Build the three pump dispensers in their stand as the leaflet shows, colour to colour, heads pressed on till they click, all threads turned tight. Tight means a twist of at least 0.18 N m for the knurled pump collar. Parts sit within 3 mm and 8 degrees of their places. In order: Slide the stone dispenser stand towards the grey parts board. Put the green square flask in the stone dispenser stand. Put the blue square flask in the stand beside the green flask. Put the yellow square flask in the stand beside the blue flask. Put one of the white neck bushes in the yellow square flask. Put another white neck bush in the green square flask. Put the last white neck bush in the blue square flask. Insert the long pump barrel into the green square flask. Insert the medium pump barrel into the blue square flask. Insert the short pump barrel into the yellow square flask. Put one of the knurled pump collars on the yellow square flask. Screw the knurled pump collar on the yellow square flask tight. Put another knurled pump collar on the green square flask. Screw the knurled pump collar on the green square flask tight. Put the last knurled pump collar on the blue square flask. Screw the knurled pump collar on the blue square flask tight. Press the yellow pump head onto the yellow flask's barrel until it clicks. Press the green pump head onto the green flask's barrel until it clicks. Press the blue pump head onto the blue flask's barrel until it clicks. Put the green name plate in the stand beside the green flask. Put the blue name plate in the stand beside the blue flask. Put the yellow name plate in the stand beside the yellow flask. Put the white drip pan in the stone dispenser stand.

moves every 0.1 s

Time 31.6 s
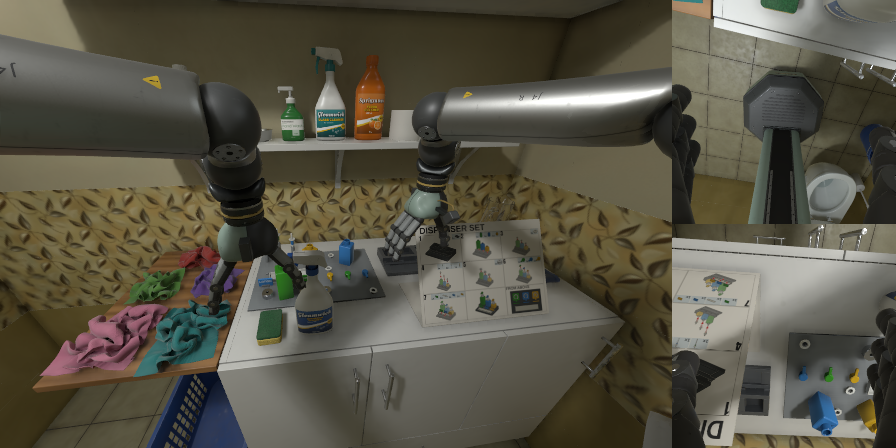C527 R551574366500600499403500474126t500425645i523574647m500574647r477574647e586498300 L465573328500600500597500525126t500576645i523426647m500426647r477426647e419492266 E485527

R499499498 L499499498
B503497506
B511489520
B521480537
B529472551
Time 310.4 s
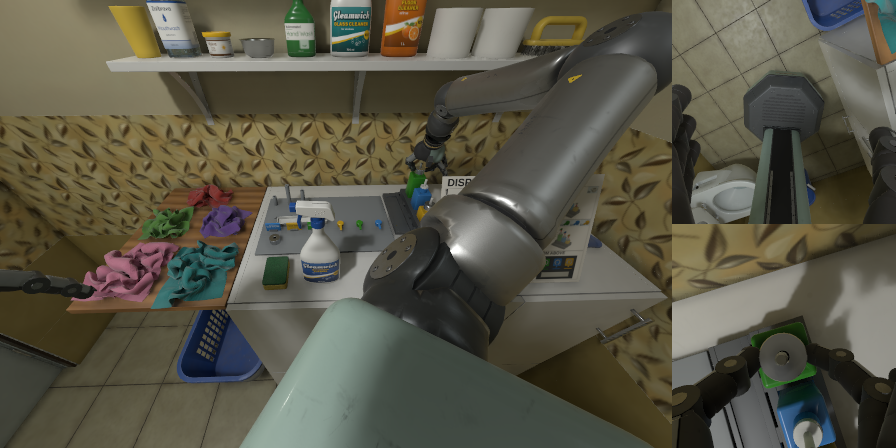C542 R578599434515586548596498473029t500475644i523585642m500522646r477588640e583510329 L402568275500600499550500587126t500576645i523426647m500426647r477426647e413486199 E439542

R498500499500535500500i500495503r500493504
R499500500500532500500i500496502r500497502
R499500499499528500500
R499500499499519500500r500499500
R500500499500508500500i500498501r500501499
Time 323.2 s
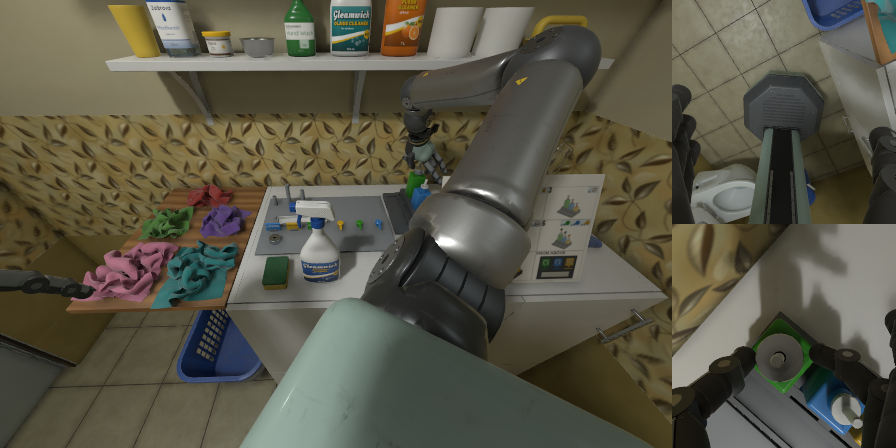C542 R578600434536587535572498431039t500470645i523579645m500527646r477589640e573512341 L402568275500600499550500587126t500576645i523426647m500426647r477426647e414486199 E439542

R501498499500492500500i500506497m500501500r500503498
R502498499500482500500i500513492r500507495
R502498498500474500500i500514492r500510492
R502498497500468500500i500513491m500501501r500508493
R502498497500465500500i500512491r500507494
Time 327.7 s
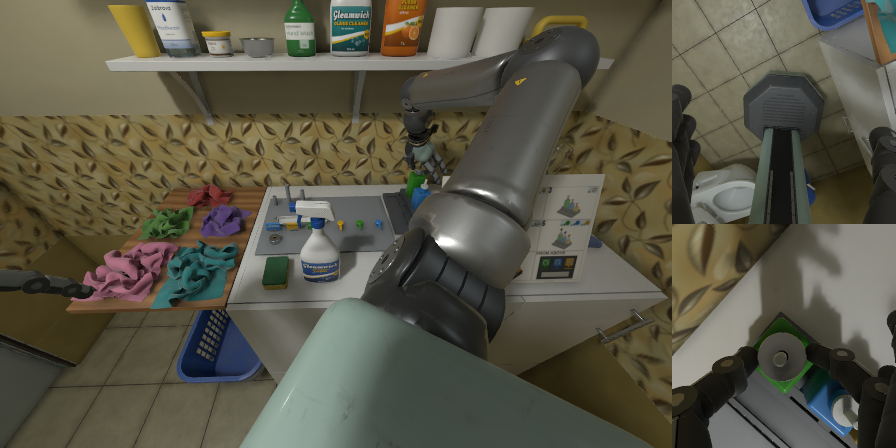C542 R578600434536587535573498431034t500472645i523580644m500524647r477581644e573513342 L402568275500600499550500587126t500576645i523426647m500426647r477426647e413486199 E439542

Rt500495500i500512493r500512493
Rt500497500i500517489r500514492
Rt500499500i500515489r500513491
R501498498500493500500t500501500i500511492r500510492
R501497498500482500500i500507495r500507494
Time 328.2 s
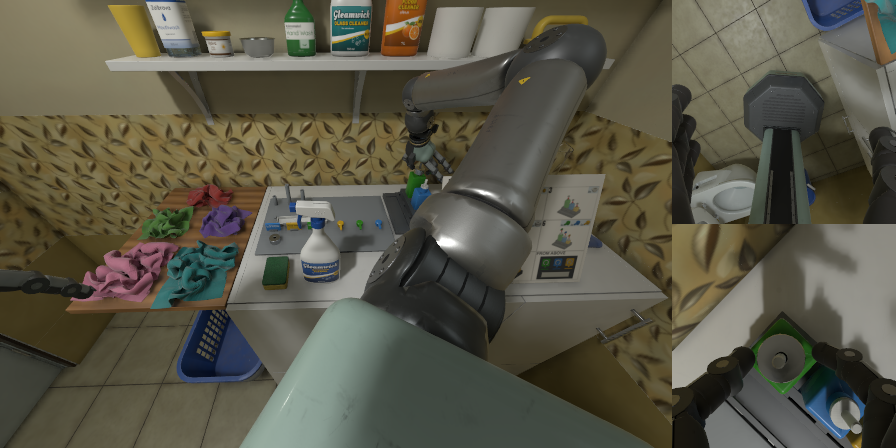C542 R578600434533587538578498437042t500469645i523600631m500529647r477599632e574512340 L402568275500600499550501587126t500576645i523426647m500426647r477426647e414486199 E439542

R502496498500473500500i500504497r500505496
R503497497500468500500
R502499497500466500500i500501499r500501499e520498477
R502499498501465501500
R502499499501464501500
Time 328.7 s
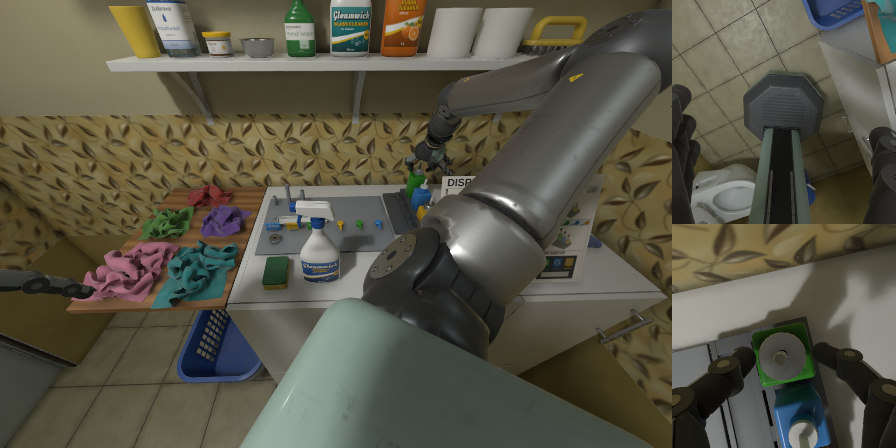C542 R578600434508587549599498487042t500469645i523602630m500529647r477601631e583509329 L402568275500600499550500587126t500576645i523426647m500426647r477426647e413486199 E439542

R503499499500465500500r500503497
R503499499500468500500
R502498499500472500500i500502498
R501498499500482500500
hold
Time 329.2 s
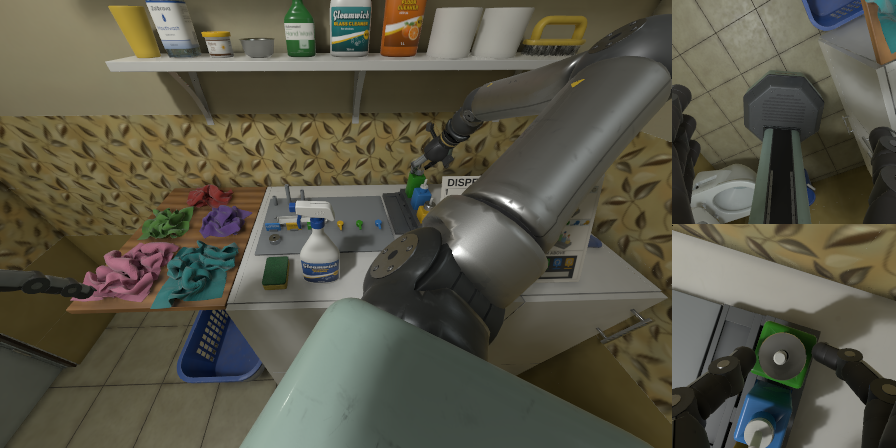C542 R578599434481587546591498541042t500469645i523601631m500529647r477601631e585510327 L402568275500600499550500587126t500576645i523426647m500426647r477426647e413486199 E439542

Rr500503497
hold
Ri500502498m500498499r500502498
Rt500504500m500495499
Rt500505500m500494500
Rt500505500i500502498
Rt500505500m500495500
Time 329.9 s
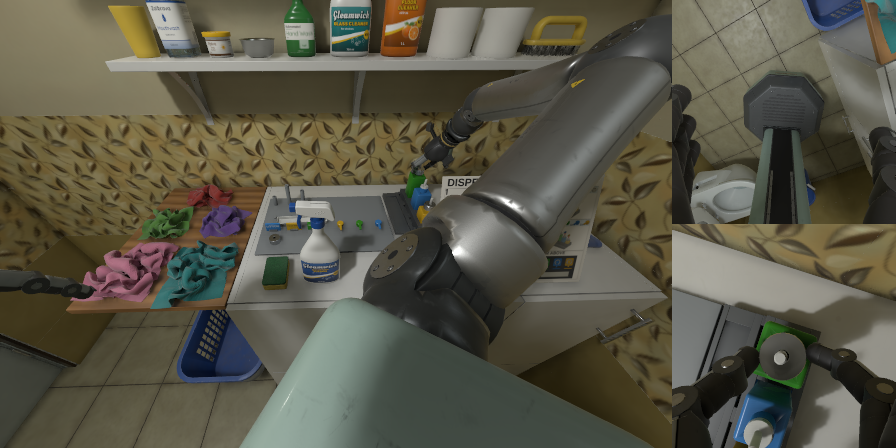C542 R578599434481587546591498541033t500473645i523600631m500524647r477600632e585510327 L402568275500600499550500587126t500576645i523426647m500426647r477426647e413486199 E439542

Rt500502500m500495500
Rm500496499
Rt500505498i500500499m500491497r500501499
Rt500509497i500497503m500487495r500497503
R500500498501507500500i500494505r500494505
R499501498501516500500t500509498i500494504m500487496r500493505e503502498
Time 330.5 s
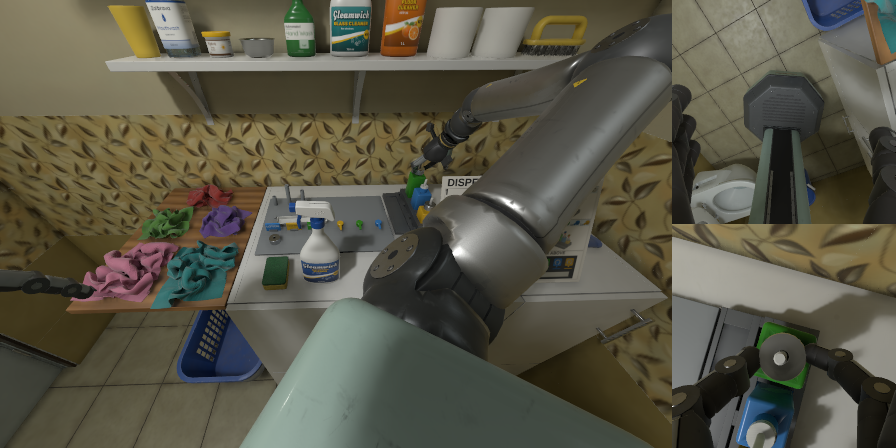C542 R578600434485586548594498534029t500475645i523596635m500522646r477596635e586510326 L402568275500600499550501587126t500576645i523426647m500426647r477426647e413486199 E439542

R499501498500521500500i500494504r500493505
R499501498500522500500i500495503
R499500499500516500500i500493504r500494504
R500500499
Ri500493504r500495503
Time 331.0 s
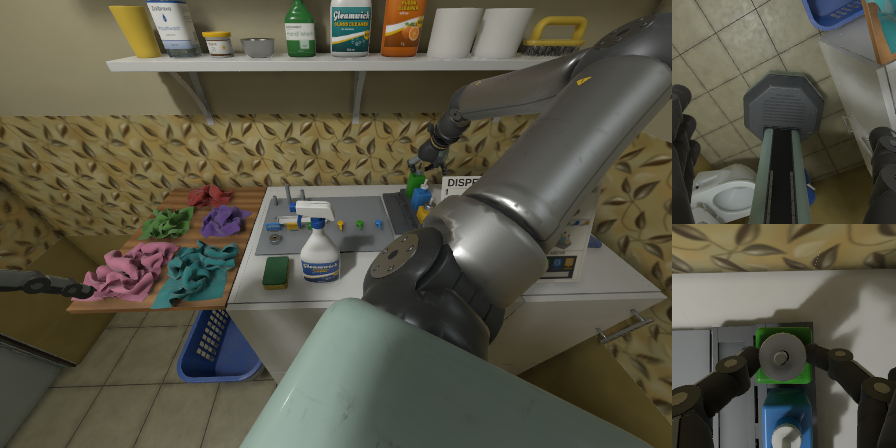C542 R578600434498586550600498508029t500475645i523586641m500522646r477587641e585510326 L402569275500600499550500587126t500576645i523426647m500426647r477426647e413486199 E439542

Ri500494503
Rt500509497i500495503m500486496
Rt500516495i500498501m500477491
Rt500523491i500499500m500467484
R500500499500504500500t500523491i500499500r500499500
